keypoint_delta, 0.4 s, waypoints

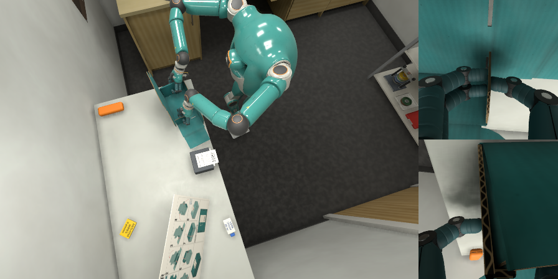R -252 1118 673, -41 85 -32, 51 -7 -86, 18, tips 0 -15 124, 12 21 128, -12 18 127. L -173 1105 459, -32 93 -16, 46 0 -89, 0, tips 0 8 128, 12 -7 130, -12 -7 129. Base. Camera 1145, -1 96 29, 100 1 0

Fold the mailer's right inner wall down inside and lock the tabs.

R505507496496495503476501534t500510498i500490496m500490497 L500504499501500501501500501t500491496i500513489m500509496 B500500500
